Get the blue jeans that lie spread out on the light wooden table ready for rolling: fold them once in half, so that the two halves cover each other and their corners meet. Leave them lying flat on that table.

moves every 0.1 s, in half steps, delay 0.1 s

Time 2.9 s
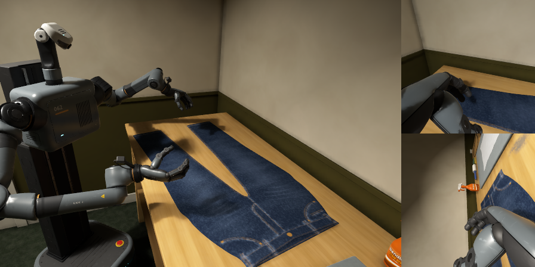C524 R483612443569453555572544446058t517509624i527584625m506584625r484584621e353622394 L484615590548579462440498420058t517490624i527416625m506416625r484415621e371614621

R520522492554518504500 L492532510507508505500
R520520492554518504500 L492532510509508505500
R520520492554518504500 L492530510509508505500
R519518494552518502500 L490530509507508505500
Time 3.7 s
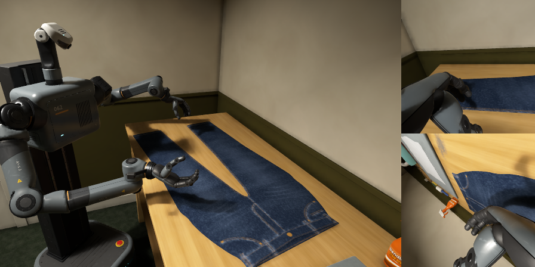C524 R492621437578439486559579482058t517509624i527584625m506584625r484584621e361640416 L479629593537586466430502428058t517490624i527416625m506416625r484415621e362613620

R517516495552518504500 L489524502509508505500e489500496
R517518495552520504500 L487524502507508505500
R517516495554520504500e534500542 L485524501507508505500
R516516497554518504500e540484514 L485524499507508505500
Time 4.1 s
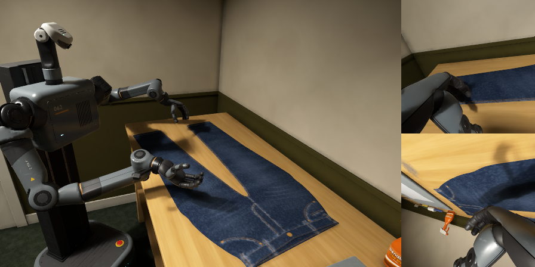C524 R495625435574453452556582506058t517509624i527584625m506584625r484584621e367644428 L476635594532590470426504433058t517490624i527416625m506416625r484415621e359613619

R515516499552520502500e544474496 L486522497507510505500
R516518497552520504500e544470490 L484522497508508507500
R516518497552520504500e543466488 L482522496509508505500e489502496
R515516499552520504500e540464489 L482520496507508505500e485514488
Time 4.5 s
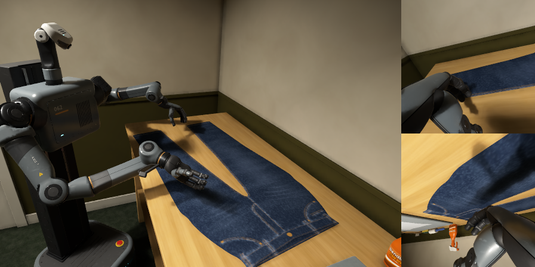C524 R498630434565479427558576530058t517509624i527584625m506584625r484584621e376639429 L473640594526593473422504438058t517490624i527416625m506416625r484415621e356611619

R514518496552522504500e538462488 L482520496507508505500e486516486
R513518498554522504500e534468495 L483520494507508505500e488508492
R513518498554522504500e528474499 L484518492507508505500e489498496
R513518498552522504500e526474499 L482518491507508505500e488492498
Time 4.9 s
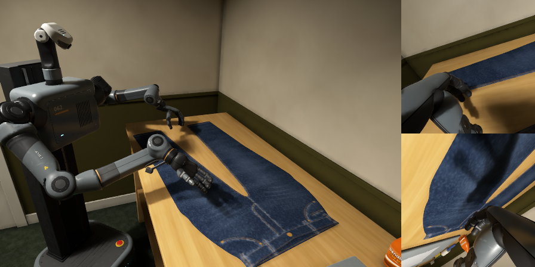C524 R501636433551512415563561547058t517509624i527584625m506584625r484584621e385632427 L469645593522595477418505443058t517490624i527416625m506416625r484415621e353613616

R511518498552522504500e522474497 L479518493509508505500e487490500
R511518498552522504500e521474495 L480516491509510505500e489496496
R512518496552522504500e520472492 L480516491507508505500e488504492
R512518496550522503500e517476495 L482514491507508505500e489508490
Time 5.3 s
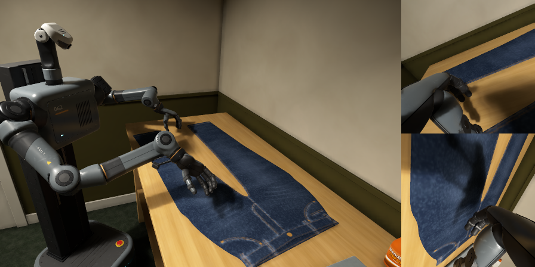C524 R503641433536546419572542556058t517509624i527584625m506584625r484584621e390626427 L464649591517597482414506450058t517490624i527416625m506416625r484415621e350612616

R512518496549524505500e514484503 L481514489506508506500e489510490
R510518495551524505500e513482498 L481514489506508506500e490504492
R510518495552524504500e509486499 L481512489507508505500e489496496
R511518493550524503500e506486494 L479512486507508505500
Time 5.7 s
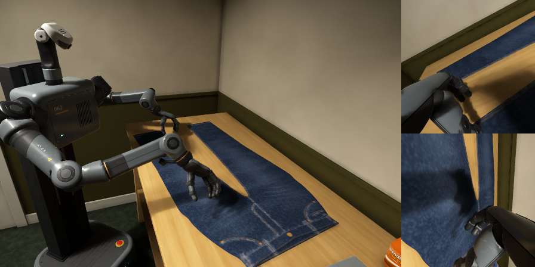C524 R505646432520575437581523554058t517509624i527584625m506584625r484584621e393621426 L460652589512598486411504455058t517490624i527416625m506416625r484415621e347614614

R508522494551522505500e505486491 L479512486509508505500
R507522492551524505500 L481510489509508505500
R506522494549524505500 L479510486507510505500
R506524496549524505500e501492492 L479510486507508505500
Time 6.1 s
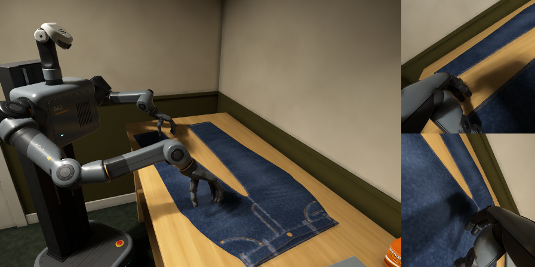C524 R506652432508595468590507543058t517509624i527584625m506584625r484584621e395619426 L455655587508599492408504461058t517490624i527416625m506416625r484415621e345611614

R505520491549524505500e500490487 L481508487507508505500
R504514489541520504500 L484508490507506505500
R502510494528514504500 L487506493503504503500
R503504499515508501500
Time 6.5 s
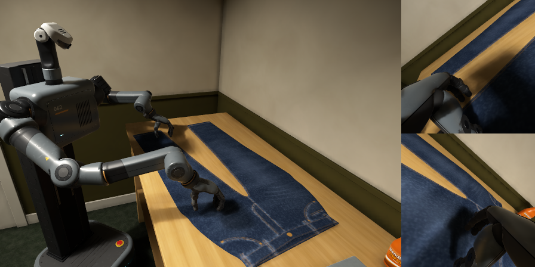C524 R507656432502600501596498528058t517509624i527584625m506584625r484584621e395617425 L451657584504600496406503466058t517490624i527416625m506416625r484415621e344609614

R501500503504502499500 L498500499500502500500
hold
hold
hold
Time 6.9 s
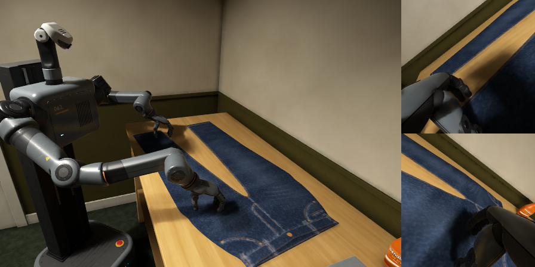C524 R507657432502600505596497526058t517509624i527584625m506584625r484584621e395617425 L451657584504600496406503467058t517490624i527416625m506416625r484415621e343608614

R497510501 L496510501
R494526504 L487522502502500501500
R492536506 L480528502
R492538506 L480530502
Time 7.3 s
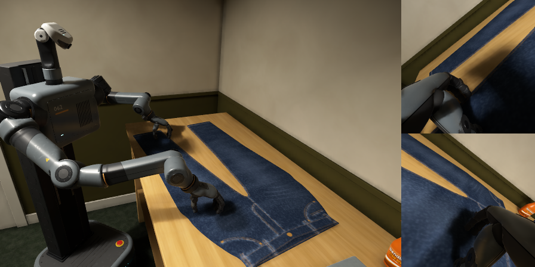C524 R506661433501600505596497526058t517509624i527584625m506584625r484584621e395619425 L449660584504600497406503467058t517490624i527416625m506416625r484415621e342608613

R492534504 L484528503
R495532502 L490524503t499505501
R499530502 L498518506t498509501
R501526503t502496500 L502516505t498513501
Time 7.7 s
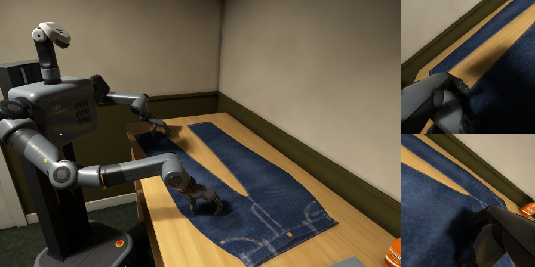C524 R505662433502600504596497527056t515512623i527584625m506584625r484584621e394620426 L446661584504600497405503468050t518482623i527416625m506415625r484415621e339606612

R492526504502502501500 L505516510t497514501m500501500
R481524510502506501500t503497500 L508514520502500501500t497515501m500501500
R468522518502510501500t504495501 L513514534502502501500t496515500
R456522527503512499500t505494501 L520514545501506498500
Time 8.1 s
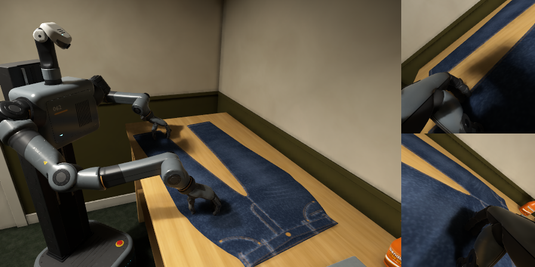C524 R503662435501600504597498524056t514513623i527584625m506585625r484584621e392622426 L448660586503600496405501468058t519491624i527416625m506417624r484415621e340606613

R451522529502512501500t505493501m500498500 L522514550501506498500t496502500r500503500
R451522531502512501500t506492501 L524512551503506499500t498490500i500503500m500499500r501506500
R453522530502512501500t506491501 L528512552503506497500t499481500i500506500m500500501
R453522530502514501500t505490501 L529512551503508497500t499475499i499509499m500502500
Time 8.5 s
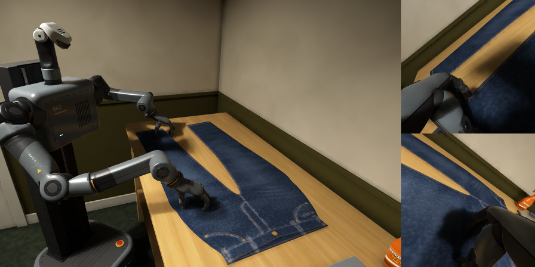C524 R494662441502600504599497516055t516513623i527584625m506584625r484584621e384631425 L452661596502600496404501472064t518498623i527418625m506419624r484419621e343602616

R453524530502514501500m500499500 L526514552503508499500m500503500r500502500
R453524532502512501500t504489500 L528514552501506498500t499485499i500505500m500504500r500504500
R451524531501512503500m500501500 L528514552501506496500t499492499m500505500r501506500
R453524532501514503500t503489500m500501500 L529514551501506496500t499496500r501507500
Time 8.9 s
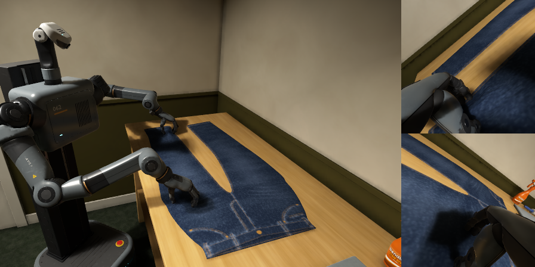C524 R484662447503600504600497506056t518512624i527584625m506583625r484584621e376638427 L458660605502600496403501477040t518481623i526426624m506423624r485423621e347599620

R458522528500512500500t502489500 L523514542t499498500i500501500m500503500r501506500
R469522521500508500500 L518514534503504499500t498499501
R481522512t501489499 L511514523t498500501r500503500
R491522507 L506514513m500501500
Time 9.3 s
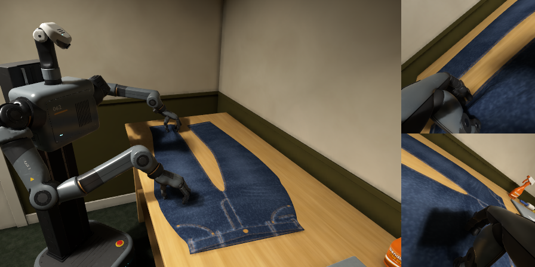C524 R477662451503600504600497499057t518510624i527584625m506584625r484584621e370643429 L462660613502600496402502480038t519481623i526427625m506426624r485430621e351598621

R496522505500502500500t501489499 L504516508501500498500
Lr500501500
Rt500489500
Lt497499500
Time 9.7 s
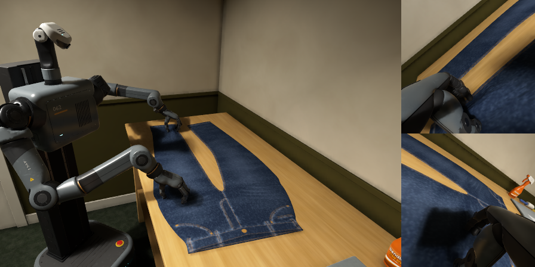C524 R476662452503600505600497499058t518510623i527584625m506584625r484584621e369644430 L463660613503600496402502480039t519482624i526427625m506427624r486432621e351598622

L504504501500500500500
Rt500490500 L503498503t497500500i500498500m500499501r500498500e493510495
L502492505t498506500i501493501m500494501r499491501e489526488
L511486506503494497500t499510500i501488500m500488500r499485500e499526491
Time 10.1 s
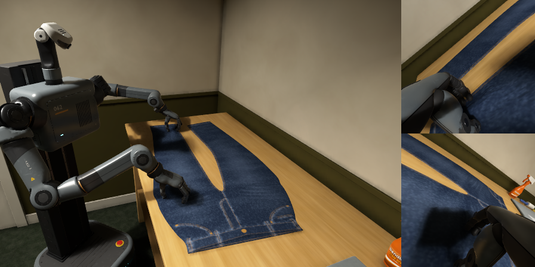C524 R477662452502600504600498499060t517508623i527584625m506584624r484584621e369644430 L463660614502600496402501480040t517482624i526426625m506426625r485431621e351598621

L527482507503482499500t500510500i501489500m500488500r499488500e520518503
Rt501501500i500498500m500499500r500495500 L548486513500476500500r499489499
Rt500505500i500497500m500498500r501494500 L569494520500474500500
Rt500506500i500497500 L581498524501474498500
